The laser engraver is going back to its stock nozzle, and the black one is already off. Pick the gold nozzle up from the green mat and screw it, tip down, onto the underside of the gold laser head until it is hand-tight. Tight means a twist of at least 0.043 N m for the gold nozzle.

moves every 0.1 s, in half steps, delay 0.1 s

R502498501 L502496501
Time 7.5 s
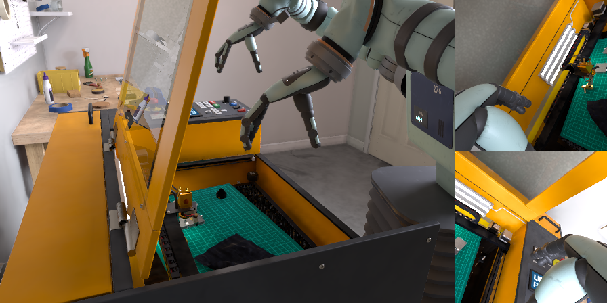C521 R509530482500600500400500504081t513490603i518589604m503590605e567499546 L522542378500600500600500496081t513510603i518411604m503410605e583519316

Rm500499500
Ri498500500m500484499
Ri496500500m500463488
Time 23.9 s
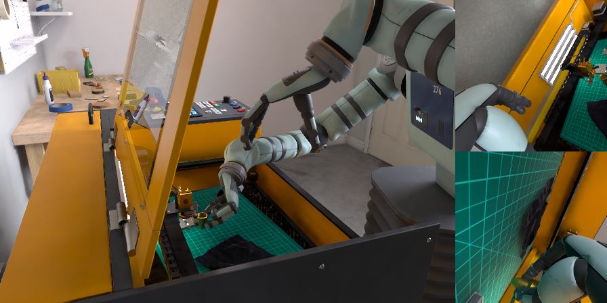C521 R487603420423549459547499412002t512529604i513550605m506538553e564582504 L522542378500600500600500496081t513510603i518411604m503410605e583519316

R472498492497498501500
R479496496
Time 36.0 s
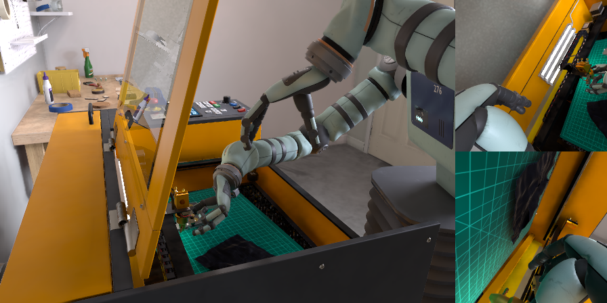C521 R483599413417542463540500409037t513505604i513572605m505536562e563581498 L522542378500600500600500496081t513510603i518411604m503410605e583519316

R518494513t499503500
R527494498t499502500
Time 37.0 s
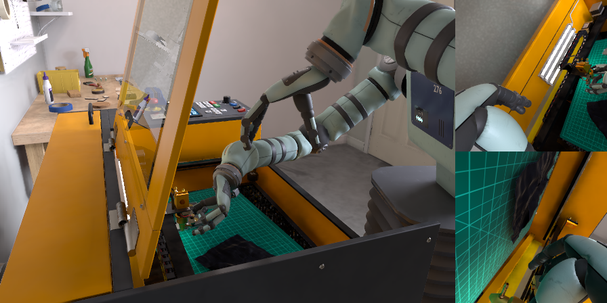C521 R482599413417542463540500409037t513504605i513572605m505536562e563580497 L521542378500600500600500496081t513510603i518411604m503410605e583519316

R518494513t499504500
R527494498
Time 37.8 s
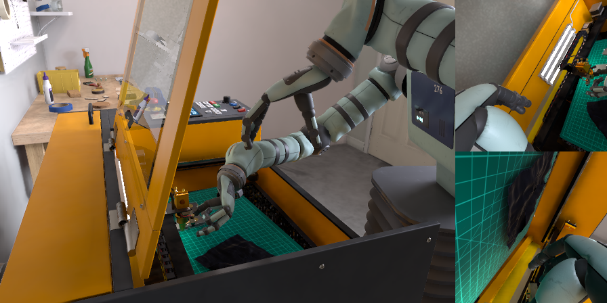C521 R485598412417542463540500408037t513504604i513572605m505536562e563581498 L522542378500600500600500496081t513510603i518411604m503410605e583519316

R483498508t499503500
R500496512t499504500
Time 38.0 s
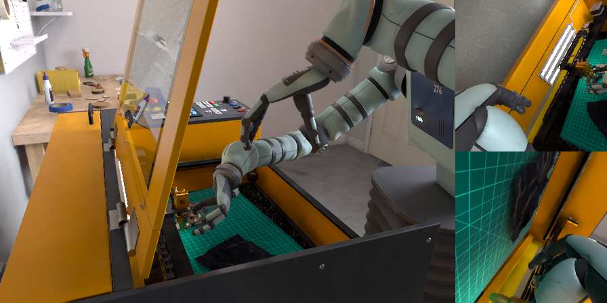C521 R483599413417542463540500408037t513504604i513572605m505536562e563580498 L522542378500600500600500496081t513510603i518411604m503410605e583519316

R517494518
R518494513e502502520
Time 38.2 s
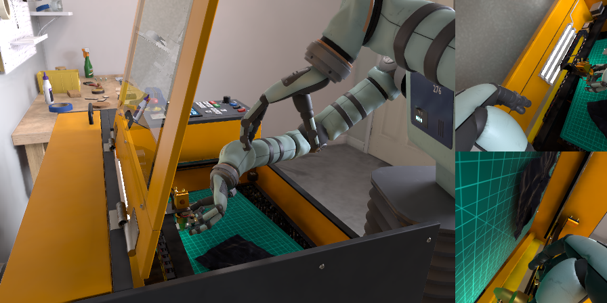C521 R483599414417542463541500409035t513507604i513572605m505536562e563581500 L522542378500600500600500496081t513510603i518411604m503410605e583519316

Rt500499500e497496508
hold
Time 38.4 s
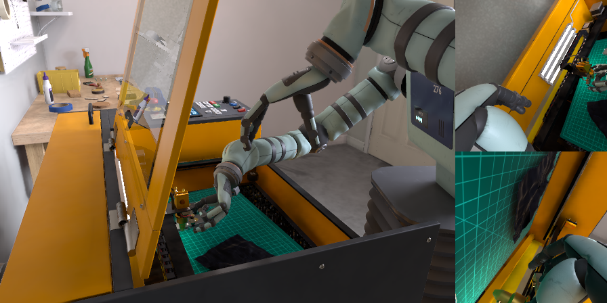C521 R484598415417542463541500409034t512508604i513572605m505536562e563581501 L522542378500600500600500496081t513510603i518411604m503410605e583519316

R502498501
R502498501t500503500i500498500
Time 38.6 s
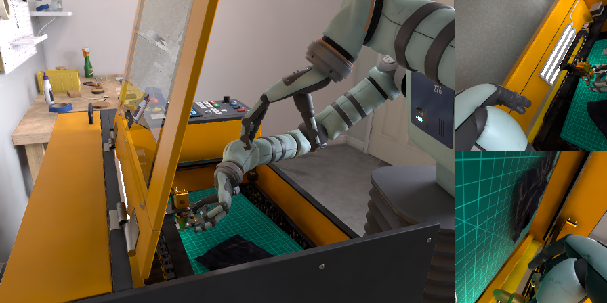C521 R484599415417542463541500409034t512507604i513572605m505536562e563581501 L522542378500600500600500496081t513510603i518411604m503410605e583519316

R502502504501500503500t500509500i500492500
R503506507500502504500t500512500i500488500
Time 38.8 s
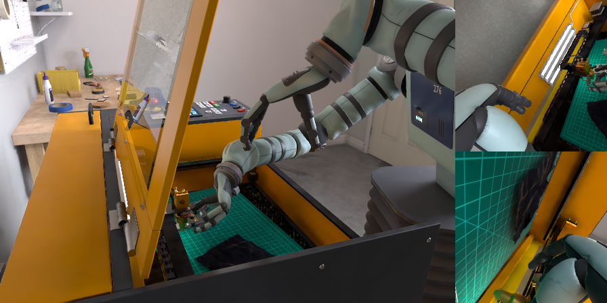C521 R484599415417542463541500409034t512507604i513572605m505536562e563581501 L522542378500600500600500496081t513510603i518411604m503410605e583519316

R500508507t500511500i500488500
R497508505t500504499i500496499
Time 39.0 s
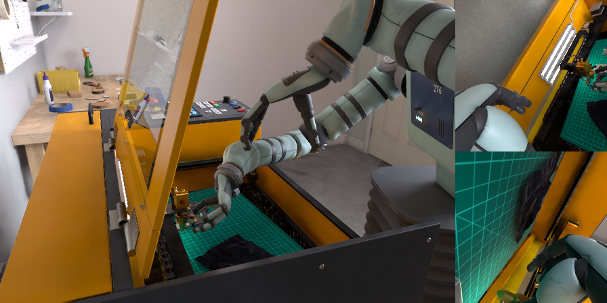C521 R484600415416541464540500408025t512514605i513565606m505536562e564582501 L522542378500600500600500496081t513510603i518411604m503410605e583519316

R494506506500502500500t502516496i502484496m500500498
R492502505500504500500t500502500i500498500m501500500
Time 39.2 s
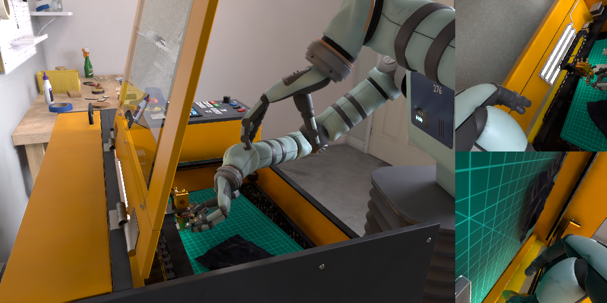C521 R483601416416541464540500408016t513519604i513559605m505536562e564582501 L522542378500600500600500496081t513510603i518411604m503410605e583519316

R491498504t500506499i500493499
R491496504t501517495i502483494m500500498
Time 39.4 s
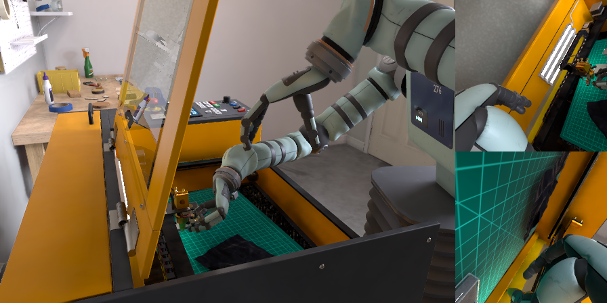C521 R482602416416541465539500408006t514526603i514552604m505536561e564582500 L522542378500600500600500496081t513510603i518411604m503410605e583519316

R491496504500502500500t499497501i499503501m500500501
R493496503i499505502
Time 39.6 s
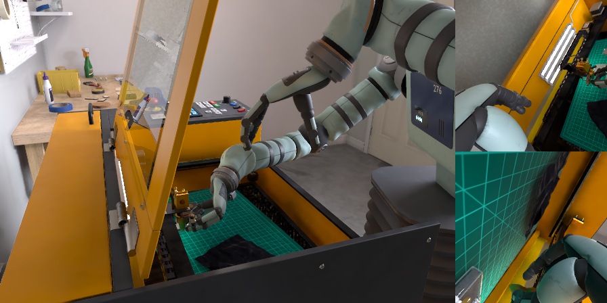C521 R481602416416541465538500408003t513528603i514549603m506536562e564581500 L522542378500600500600500496081t513510603i518411604m503410605e583519316

R492496502t499498501i499503502m500500501
Rt500503500i500496499m500500499
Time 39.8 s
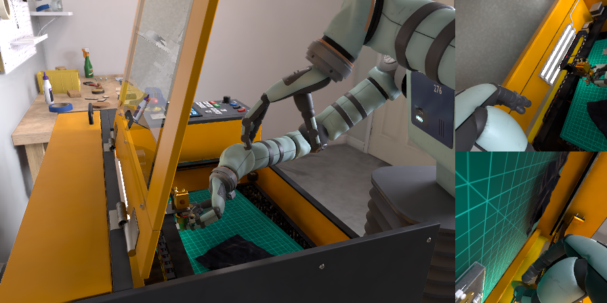C521 R480602417415541466538500407006t513526603i513553605m506536562e563580499 L522542378500600500600500496081t513510603i518411604m503410605e583519316

Rt501506499i501494498m500500498
R499496502500498500500t501507499i501493498m500500498
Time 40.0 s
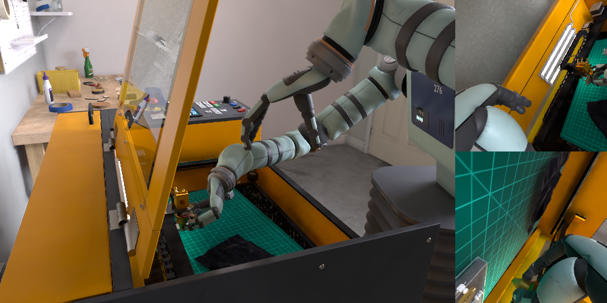C521 R479602417415541466537500407004t513527603i513551605m505536561e563580499 L522542378500600500600500496081t513510603i518411604m503410605e583519316

R498498503500488500500t501508498i501492498m500500498
R500498504500478500500t501509498i501491498m500500498
